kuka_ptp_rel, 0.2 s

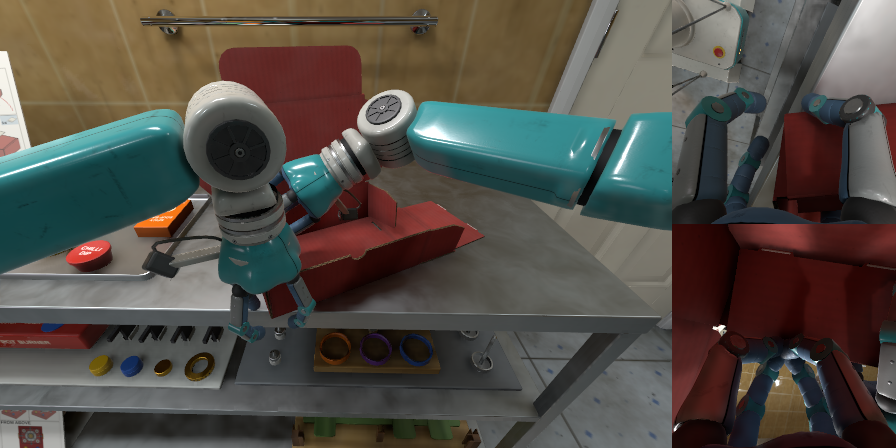R joints 54 9 -49 57 98 -59 -131, 474 108 842, -16 83 -54, -90 10 42, 1, tips 0 -7 120, 3 0 119, 0 7 121, -5 0 122. L joints 42 19 -53 99 44 -102 -47, 386 76 777, 3 -1 -100, 43 90 1, 43, tips 0 28 123, 28 0 123, 0 -28 123, -30 0 125. Torso joints 445. Base. Head 0 34. Camera 165 0 1056, 82 0 -57, 0 -100 0

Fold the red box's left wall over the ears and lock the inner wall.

R: GRIP(0.0)
R: SET_thumb({thumb_x 0.0, thumb_y -11.6, thumb_z 6.9})
R: SET_index({index_x 15.2, index_y 0.0, index_z 11.7})
R: SET_middle({middle_x 0.0, middle_y 16.3, middle_z 12.3})
R: SET_ring({ring_x -16.7, ring_y 0.0, ring_z 13.2})
L: GRIP(42.8)
L: SET_ring({ring_x 1.0, ring_y 0.0, ring_z -1.1})
